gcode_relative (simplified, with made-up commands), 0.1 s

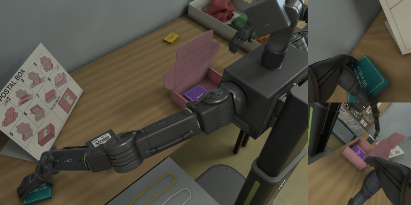R 363 -363 143, 0 3 -100, -1 100 3, 81, tips 13 -30 91, 17 109 91, 3 109 92, -11 110 89, -26 104 71. L 417 737 13, 1 3 -100, -42 -91 -3, 81, tips 14 14 101, 17 -94 101, 3 -93 104, -11 -93 100, -23 -86 87. Base. Camera -261 759 1076, 50 -44 -74, -66 -76 1

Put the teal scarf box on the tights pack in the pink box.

T2 G91 G1 X0.2 Y0.1 Z8.4 A0.0 B0.0 C0.0 S80.0
